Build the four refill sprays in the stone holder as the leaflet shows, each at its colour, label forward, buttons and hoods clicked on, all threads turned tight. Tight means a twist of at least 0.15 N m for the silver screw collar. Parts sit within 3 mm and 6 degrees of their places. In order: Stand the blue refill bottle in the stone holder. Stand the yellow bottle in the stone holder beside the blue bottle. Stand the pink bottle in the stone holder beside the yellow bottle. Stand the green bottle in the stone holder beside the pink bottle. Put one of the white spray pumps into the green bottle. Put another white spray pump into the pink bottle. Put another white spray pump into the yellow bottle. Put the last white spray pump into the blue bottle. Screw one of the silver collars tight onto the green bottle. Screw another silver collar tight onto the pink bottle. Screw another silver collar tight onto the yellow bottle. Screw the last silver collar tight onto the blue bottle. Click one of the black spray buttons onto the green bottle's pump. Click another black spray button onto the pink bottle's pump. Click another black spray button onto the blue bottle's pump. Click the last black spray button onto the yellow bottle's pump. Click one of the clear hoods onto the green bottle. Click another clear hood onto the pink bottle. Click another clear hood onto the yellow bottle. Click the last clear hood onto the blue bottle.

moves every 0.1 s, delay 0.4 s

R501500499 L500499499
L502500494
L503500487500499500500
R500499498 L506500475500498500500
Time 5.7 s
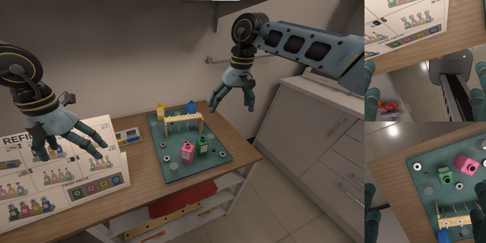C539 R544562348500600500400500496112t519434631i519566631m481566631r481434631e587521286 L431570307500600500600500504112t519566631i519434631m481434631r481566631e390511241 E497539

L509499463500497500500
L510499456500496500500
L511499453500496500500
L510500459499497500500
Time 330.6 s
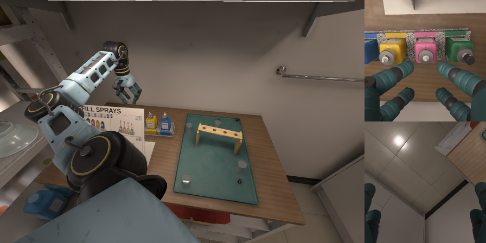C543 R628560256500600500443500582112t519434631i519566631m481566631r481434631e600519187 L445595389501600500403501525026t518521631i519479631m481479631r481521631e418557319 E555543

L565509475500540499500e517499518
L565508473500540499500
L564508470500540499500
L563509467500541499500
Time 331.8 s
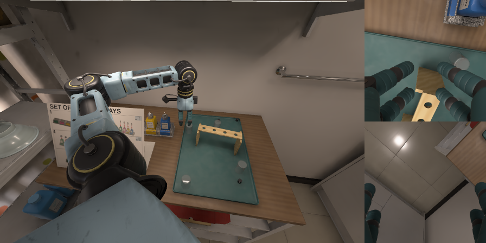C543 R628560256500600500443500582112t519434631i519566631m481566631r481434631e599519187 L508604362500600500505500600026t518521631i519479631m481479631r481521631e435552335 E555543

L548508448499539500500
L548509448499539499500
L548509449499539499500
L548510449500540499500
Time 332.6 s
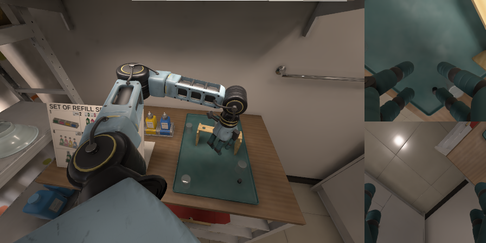C543 R628560256500600500443500582112t519434631i519566631m481566631r481434631e599519187 L542611329500600500584500554026t518521631i519479631m481479631r481521631e467548345 E555543

L519533479500516499500
L512537486500511499500
L506536491500507499500
L503532495
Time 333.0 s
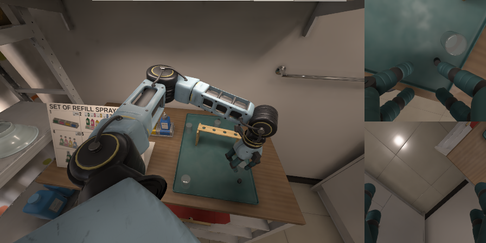C543 R628560256500600500443500582112t519434631i519566631m481566631r481434631e599519187 L557617313499600500599501515026t518521631i519479631m481479631r481521631e488549343 E555543

L500522498
hold
hold
hold
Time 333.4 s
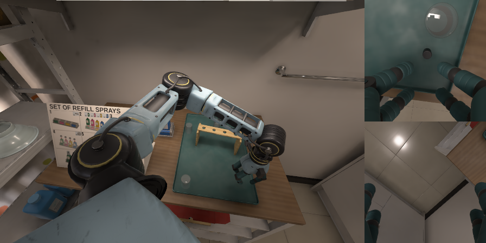C543 R627560256500600500443500582112t519434631i519566631m481566631r481434631e599519186 L562629307499600500600501499026t518521631i519479631m481479631r481521631e497554341 E555543

hold
hold
hold
L499500500
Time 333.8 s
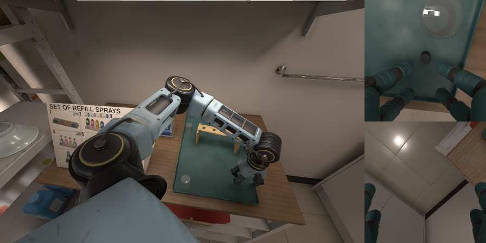C543 R627560256500600500443500582112t519434631i519566631m481566631r481434631e599519186 L563635307500600500600500498026t518521631i519479631m481479631r481521631e497557340 E555543

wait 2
L499506500
L499512499
L499516499
L500516499
L499515500
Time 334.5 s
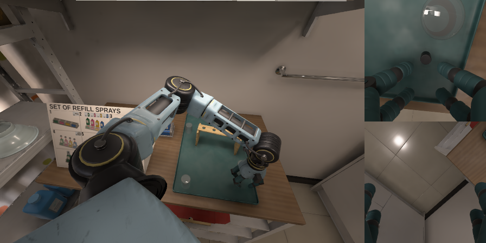C543 R627560256500600500443500582112t519434631i519566631m481566631r481434631e599519186 L562635307500600500600500498026t518521631i519479631m481479631r481521631e497557340 E555543

L499513499
L499508500
L499504500
hold
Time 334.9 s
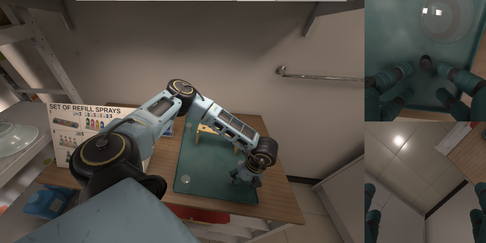C543 R627560256500600500443500582112t519434631i519566631m481566631r481434631e599519186 L562641307499600500600501498026t518521631i519479631m481479631r481521631e498560339 E555543

L499500499
hold
hold
Lt500495500i500504500m500504500r500495500
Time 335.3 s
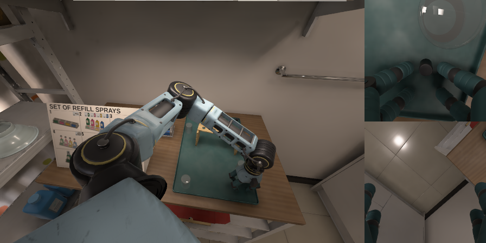C543 R627560256500600500443500582112t519434631i519566631m481566631r481434631e599519186 L562643307500600500600500498026t518521631i519479631m481479631r481521631e498561339 E555543

hold
Lt500495500i500504500m500504500r500495500
Lt500495500i500504500m500504500r500495500
Lt500495500i500504500m500504500r500495500
Lt500495500i500504500m500504500r500495500
Lt501500500i500499500m500504500r500495500
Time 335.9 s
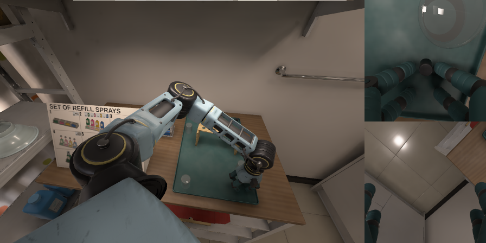C543 R628560256500600500443500582112t519434631i519566631m481566631r481434631e599519186 L562643307500600500600500498018t518517631i519482631m481482631r481517631e499561339 E555543

Lt500501500m500504500r500495500
Lm500504500r500495500
Lm500504500r500495500
Lm500504500r500495500
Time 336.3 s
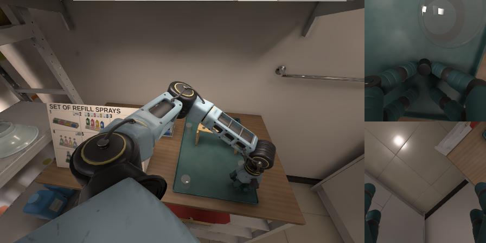C543 R627560256500600500443500582112t519434631i519566631m481566631r481434631e599519187 L563643307500600500600500498013t518513632i519484631m481486631r481512631e499561339 E555543

Lm500504500
Lm500504500
Lt500495498i500506498m500505498r500495497
Lt500494500i500504500m500504500r500498500
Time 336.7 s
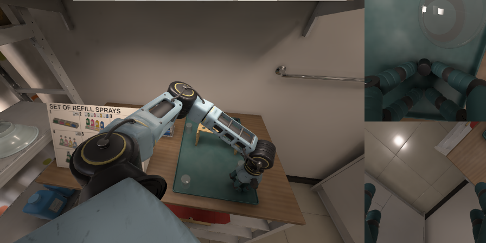C543 R628560256500600500443500582112t519434631i519566631m481566631r481434631e599519186 L562643307500600500600500498015t518514631i519483631m481490631r481507631e499561339 E555543

Lt500497500i500502501m500504500
Lt500497498i500505498m500506497r500493497
Lt500494496i500513495m500512494r500487493
Lt500491495i500518492m500516491r500482490
Li500516493
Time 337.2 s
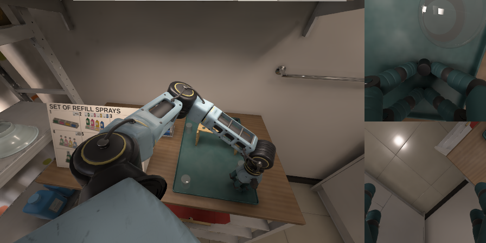C543 R627560256500600500443500582112t519434631i519566631m481566631r481434631e599519186 L562643307500600500600500498012t518513631i519484631m481492631r481505631e499561339 E555543

L499494500
L499485500
L499470500
L498455501
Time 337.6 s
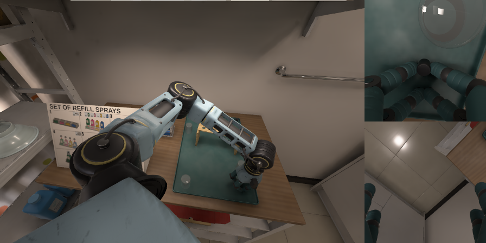C543 R628560256500600500443500582112t519434631i519566631m481566631r481434631e599519186 L562643307500600500600500498010t518512630i519485631m481494631r481504631e499561339 E555543

L493446507500499500500
Re500500502 L485443516500497500500e476473509
L475449528500495500500
L466459538500494501500
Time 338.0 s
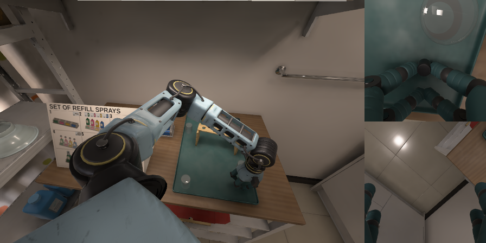C543 R627560256500600500443500582112t519434631i519566631m481566631r481434631e599519186 L562639307500600500600500498010t518512630i519485631m481494631r481504631e498559340 E555543

L460471545499493501500
L456481549499492501500
L455488551500491501500
L454491552500491501500
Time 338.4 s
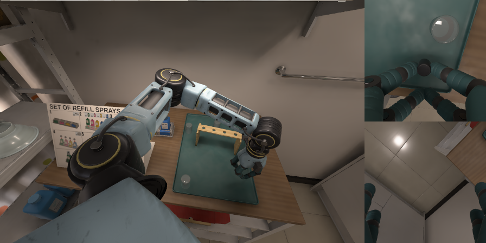C543 R627560256499600500443500582112t519434631i519566631m481566631r481434631e599519187 L558620312501600500600499501010t518512630i519485631m481494631r481504631e489550343 E555543

L454491552500491501500
L453491552500491501500
L452491550501491501500
L450492548501491501500
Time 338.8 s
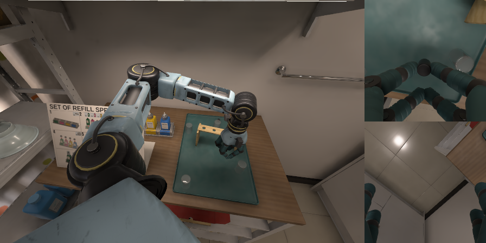C543 R628560256500600500443500582112t519434631i519566631m481566631r481434631e599519186 L545612328501600499599499510010t518512630i519485631m481494631r481504631e470549345 E555543

L447492545501491501500
L444492542501491501500
L442491539501491501500
L440491536500491501500
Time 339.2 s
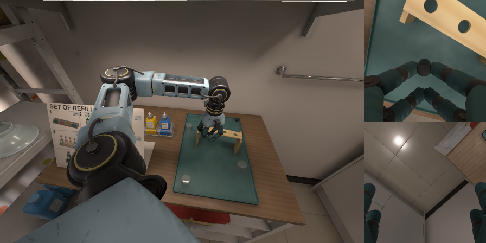C543 R628560256500600500443500582112t519434631i519566631m481566631r481434631e599519186 L529609346501600499598499521010t518512630i519485631m481494631r481504631e452550343 E555543

L438491532500491501500e468507477
L436491528500491501500e469508476
L435491524500491501500e471510476
L434491521500491501500e474509476
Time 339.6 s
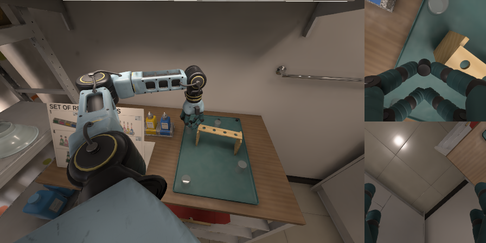C543 R628560256500600500443500582112t519434631i519566631m481566631r481434631e599519186 L511607361501600500595499531010t518512630i519485631m481494631r481504631e438552337 E555543

L433492520500491501500
L433492519501491501500
L433492519501492501500
L432492519500492501500
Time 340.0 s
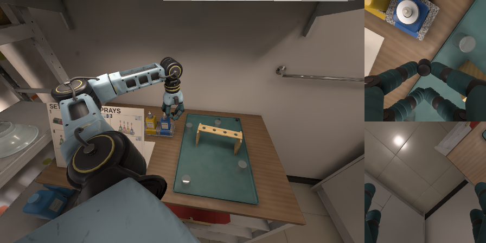C543 R628560256500600500443500582112t519434631i519566631m481566631r481434631e599519186 L490603372501600499591499541010t518512630i519485631m481494631r481504631e426554328 E555543

L435495518500492501500e491504488
L441498516500492501500e494503492
L453503512501494501500e496502495
L465508509501495502500e497502495
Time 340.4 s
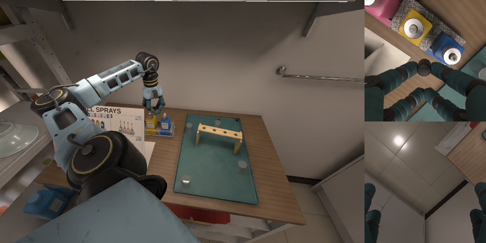C543 R628560256500600500443500582112t519434631i519566631m481566631r481434631e600519187 L467601379501600500587499550010t518512630i519485631m481494631r481504631e419556320 E555543

L478509505
L489506502
hold
hold
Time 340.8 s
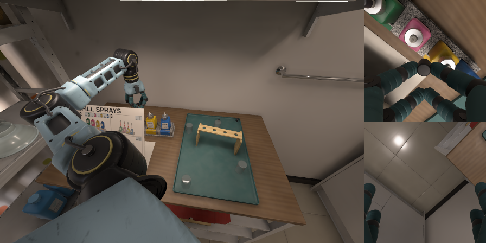C543 R628560256500600500443500582112t519434631i519566631m481566631r481434631e600519187 L446600386501600499581499558010t518512630i519485631m481494631r481504631e416557316 E555543

hold
hold
hold
L500499498
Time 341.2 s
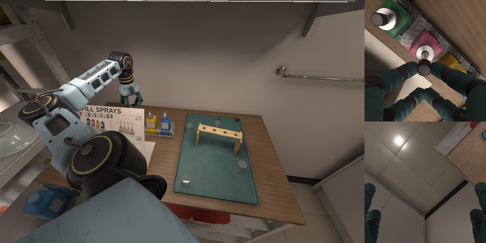C543 R628560256500600500443500582112t519434631i519566631m481566631r481434631e600519187 L442603387500600500580500560010t518512630i519485631m481494631r481504631e416558316 E555543

hold
hold
L500499498
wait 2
L501504498t500492497i500516493
L502509498
L502513498501500501500
L501513499
hold
L500504498500500500500
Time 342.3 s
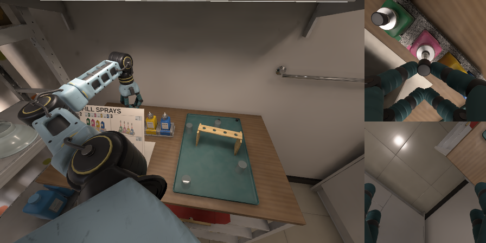C543 R628560256500600500443500582112t519434631i519566631m481566631r481434631e600519187 L442603387500600500580500560010t518512630i519485630m481494631r481504631e415558316 E555543

L500500498
hold
hold
L499501499t500488496i500520490m500520489r500479488
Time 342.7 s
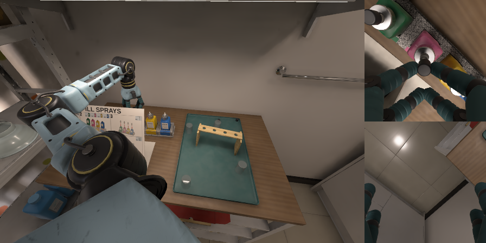C543 R628560256500600500443500582112t519434631i519566631m481566631r481434631e600519187 L442608387499600500580501560010t518512630i519486630m481494631r481504631e415558315 E555543

L499504500t500488495i500522489m500521488r500478487
L499506500t500487495
L500506499
L500506498
L500507498
